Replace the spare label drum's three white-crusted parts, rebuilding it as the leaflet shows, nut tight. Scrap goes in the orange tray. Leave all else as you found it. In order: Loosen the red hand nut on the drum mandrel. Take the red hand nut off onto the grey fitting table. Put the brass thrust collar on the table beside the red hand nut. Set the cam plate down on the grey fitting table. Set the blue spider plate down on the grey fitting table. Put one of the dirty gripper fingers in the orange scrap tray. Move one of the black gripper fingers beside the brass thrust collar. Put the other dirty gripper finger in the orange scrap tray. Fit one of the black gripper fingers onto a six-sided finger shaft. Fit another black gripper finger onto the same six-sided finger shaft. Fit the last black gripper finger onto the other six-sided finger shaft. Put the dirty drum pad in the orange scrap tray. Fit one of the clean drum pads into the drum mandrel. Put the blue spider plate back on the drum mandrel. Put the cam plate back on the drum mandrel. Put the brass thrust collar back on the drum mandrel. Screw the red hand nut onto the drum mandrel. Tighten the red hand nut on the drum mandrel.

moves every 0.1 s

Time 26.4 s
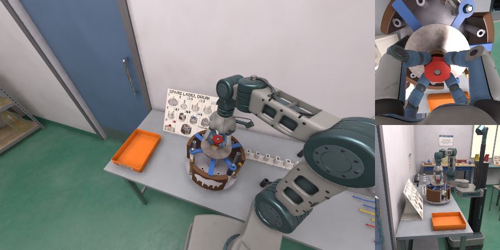C546 R535622347500600500411500455038t500472655i528500656m500530656r470500656e570551284

R498498501500445500500
R498498500501444500500
R498498500501444500500
R498498500500448500500
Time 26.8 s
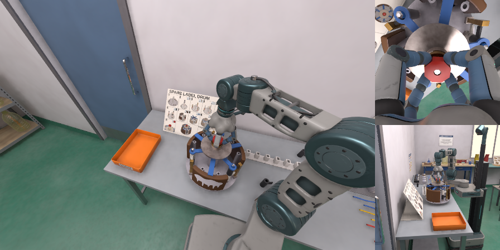C546 R535622347500600500463500407038t500472655i528500656m500529656r470500656e571551284

R498498500500468500500
R498498499500488500500
hold
hold
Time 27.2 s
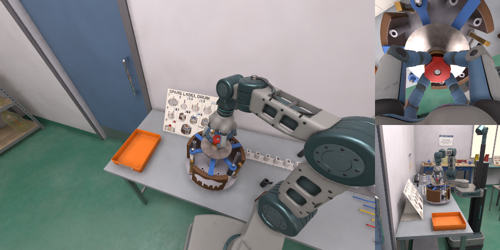C546 R535622347500600500502500400038t500472655i528500656m500530656r470500656e571551284

R500500499
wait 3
R500500500
hold
hold
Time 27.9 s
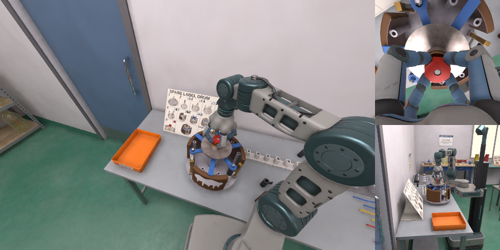C546 R535622347500600500501500400038t500472655i528500656m500530656r470500656e571551285

hold
Rt500514493i475500487m499472485r528500485
R499499499t500507497i487500495m500486494r514500494
R499498499t500499500i501500500m500501500r499500500
R499498499500501500500t500498500i502500500m500503500r498500500
R499499499501505500500t500496500i504500500m500504500r496500500
R499499499501523500500t500494500i507500500m500506500r494500500
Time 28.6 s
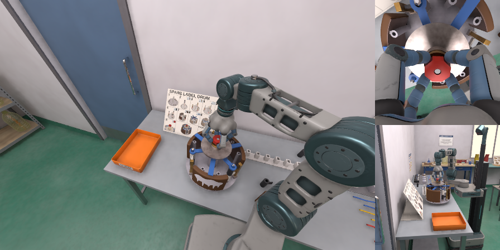C546 R535621347500600500498500400044t500469656i531500656m500532657r468500656e571551284

R500499500500543500500t500492502i508500501r494500501
R500500501499553500500t500495502i506500501m500504501
R500501500500555500500t500497501
R500500499500555500500
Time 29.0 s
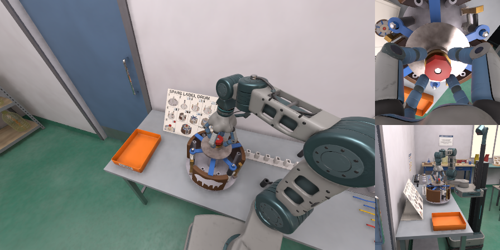C546 R535622347500600500433500426057t500462657i538500657m500538657r462500657e570551284

R500499500500555500500m500501500r499500500
R500500501500555500500
R500501500500554500500
R500500500500554500500
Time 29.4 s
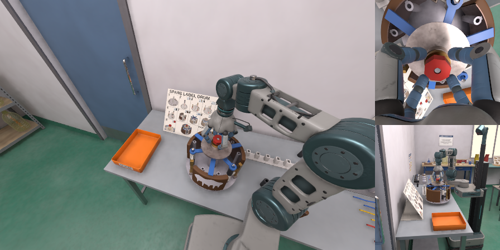C546 R535621347500600501401500489058t500462657i538500657m500538657r462500657e569551283

R500500500499555500500
R500500500499555500500
R500500500500554500500
R500499500500554500500
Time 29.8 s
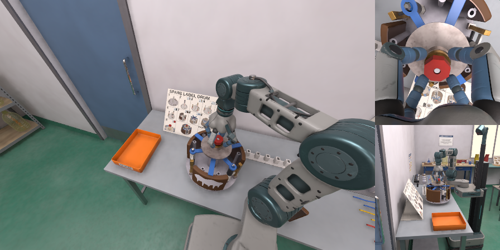C546 R535621347500600500431500572058t500462657i538500657m500539657r462500657e568551283

R500500500500555500500e499500499
R500500500500555500500
R501500500500554500500
R500500500500554500500
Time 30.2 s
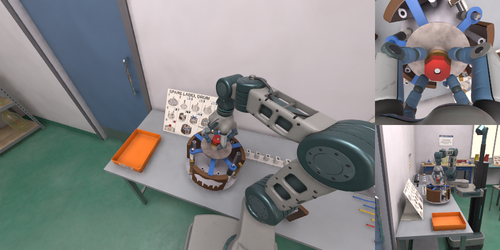C546 R535621347500600500506500600058t500462657i538500657m500539657r462500657e566551282

R500500500500555500500
R501500500500555500500
R500499500500555500500
R500500499500554500500
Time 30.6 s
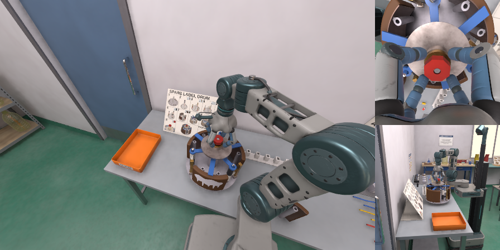C546 R535621347500600499577500563058t500462657i538500657m500539657r462500657e563551281

R500500499500554500500e496500496
R500500500500555500500
R500500500500555500500
R500500500500554499500
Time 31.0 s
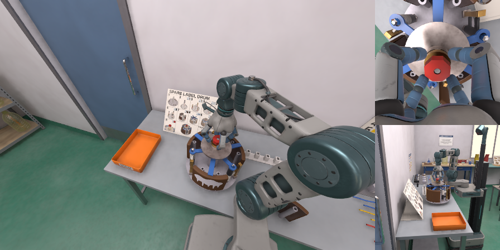C546 R535622347499600500600501497058t500462657i538500657m500539657r462500657e560551279

R500499500500551499500t500505500i495500500m500494500r506500500
R500500500500532500500t500511500i489500500m500488500r512500500
R500500500500512500500t500511500i488500500r512500500
Rt500501499i497500499m500497499r503500499
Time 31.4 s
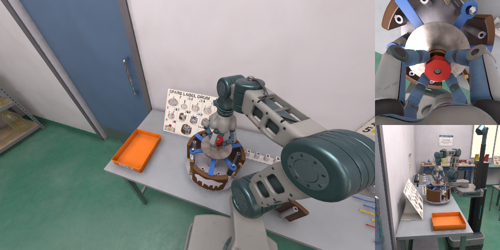C546 R535622347500600500581500441042t500470658i531500658m500531658r469500658e557552278

R500500500500496500500t500507497i488500495m500487495r512500495
R500500500500476500500t500515493i476500488m500475488r524500488
R500499500501456500500t500521490i468500483m500468483r531500483
R500499500501446500500t500519491
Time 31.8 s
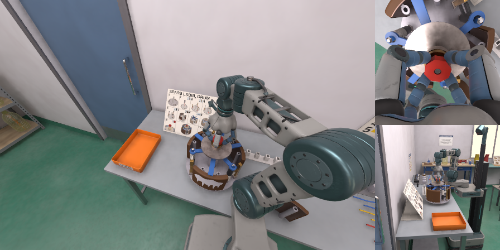C546 R535622347500600500596500471039t500471656i529500657m500529657r471500657e559551279

R500499500500444500500i470500484
R500499500500444500500e512499506
R500499500500445501500
R500499500500445501500
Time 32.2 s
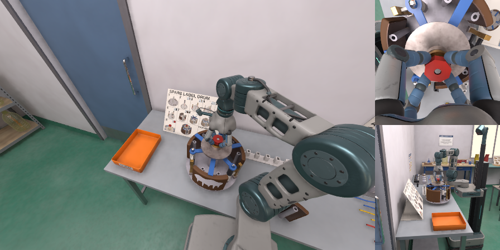C546 R535622347500600500586500551039t500471656i529500657m500529657r471500656e564551280

R500499501500445500500
R500499500500444500500
R500499500500444500500
R500499501500445500500
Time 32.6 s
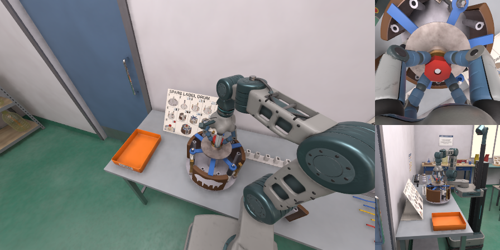C546 R535622347500600500520500598039t500471656i529500657m500529657r471500656e566551281

R500499500500445500500
R500499500500444500500
R499499500499444500500
R499499500500445500500
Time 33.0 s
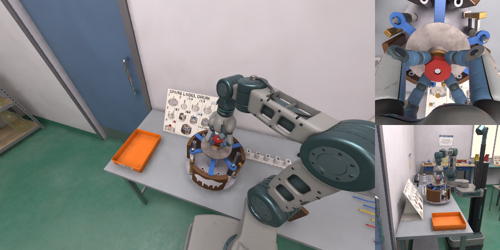C546 R535622347500600500441500581039t500471656i529500657m500529657r471500656e568551283

R499499500500445500500
R499499500500444500500
R499499500500444500500
R500499500500445500500
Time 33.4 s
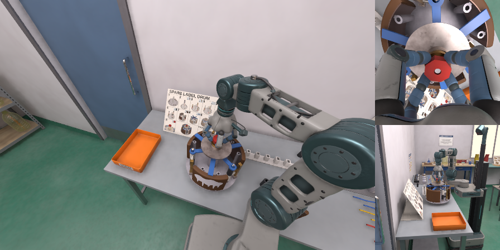C546 R535622347500600500402500521039t500471656i529500657m500529657r471500656e569551283

R500499500500445500500
R499499500500444500500
R500499500501444500500
R500499500501444500500
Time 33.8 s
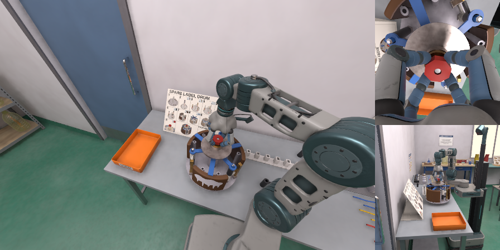C546 R535621347500600500425500434039t500471656i529500657m500529657r471500656e570551284

R500499500500445500500
R500499500500445500500
R500499500501448500500
R500499500501467500500
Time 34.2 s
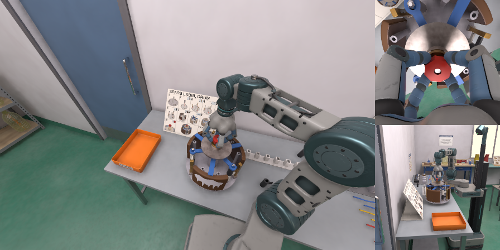C546 R535621347500600500487500401039t500471656i529500657m500529657r471500656e571551284

hold
hold
R500499500500500500500
Rt500513494i477500488m500476488r523500489
Rt500505498i492500497m500492497r508500497
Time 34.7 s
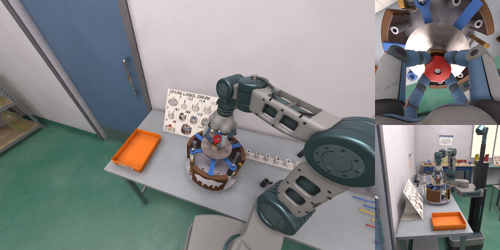C546 R535621347500600500507500400039t500471656i529500657m500529657r471500656e571551284

R500499500500501500500t500499500i501500500m500501500r499500500
Rt500497500i503500500m500503500r497500500
R500499500500504500500t500495500i505500500m500505500r495500500
R500499500500523500500t500493501i507500500m500507500r493500500
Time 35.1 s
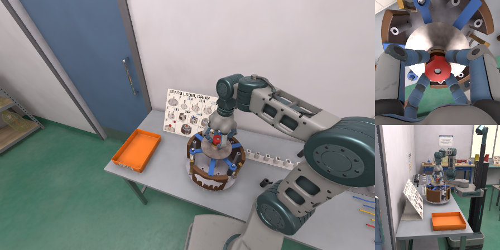C546 R535621347500600500504500400046t500468656i533500657m500533657r468500657e571551284

R500500500500544500500
R500501500500554500500
R500500499500555500500
R500499500500555500500
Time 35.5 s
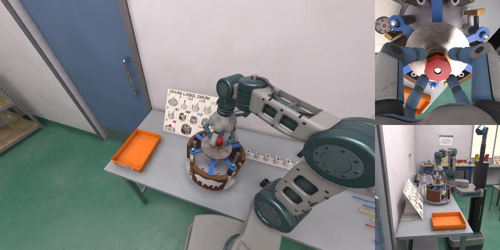C546 R535621347500600500445500417057t500462657i538500657m500538657r462500657e570551284

R500500500500555500500t500499500
R500500500500555500500e500500501
R500500500500556500500
R501500500499556500500
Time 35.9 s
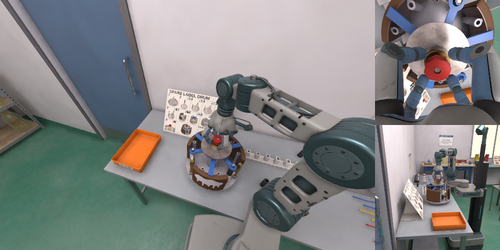C546 R535621347500600501400500495058t500461657i538500657m500538657r462500657e570551283

R500500500499555500500
R500500500500555500500
R500500500500555500500
R500500500500555500500
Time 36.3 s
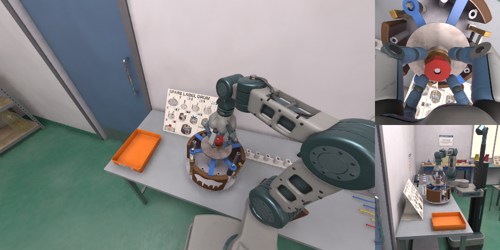C546 R535621347500600500429500570058t500461657i538500657m500539657r462500657e568551283

R500500500500555500500
R500500500500555500500
R500500500500555500500
R500500500500555500500e498500499
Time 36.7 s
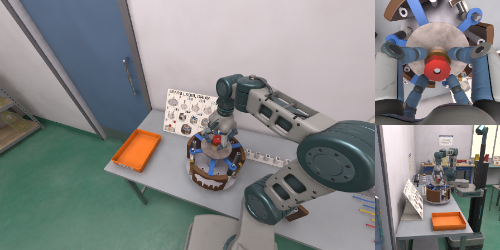C546 R535621347500600500494500600058t500461657i538500657m500539657r462500657e566551282

R500500500500555500500
R501499500500555500500
R500500500500555500500
R499500500500555500500
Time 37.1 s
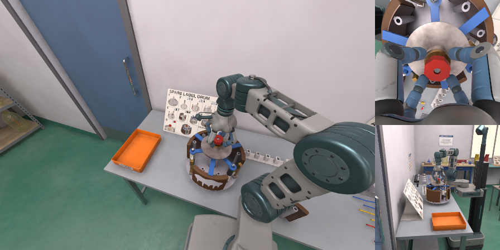C546 R535621347500600500569500572058t500461657i538500657m500539657r462500657e564551281

R500500499500556500500
R500500499500556500500
R500500500501555500500
R500500500500555500500e494501497
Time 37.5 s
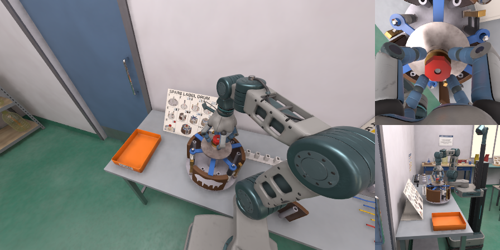C546 R535621347500600500599500487058t500461657i538500657m500539657r462500657e560551279

R500499500500551500500t500505500i495500500m500495500r505500500
R501500500500532500500t500511500i489500500m500489500r511500500
R500500500500512500500t500511500m500489500
Rt500505500i496500500m500496500r504500500
